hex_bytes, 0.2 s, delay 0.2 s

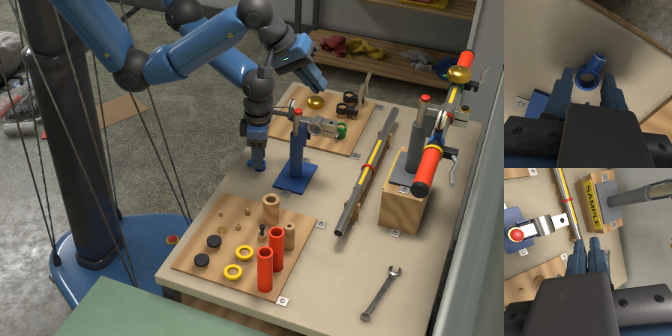R 138 781 1225, 62 79 -2, 72 -57 -40, 7. L 5 1065 1321, 0 100 -1, 11 1 99, 37. Base. Camera 1088, -1 64 77, 100 1 0

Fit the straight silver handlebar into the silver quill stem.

79681C8BC5E196C6A58DA7967E76A38E48974E29B7800800800
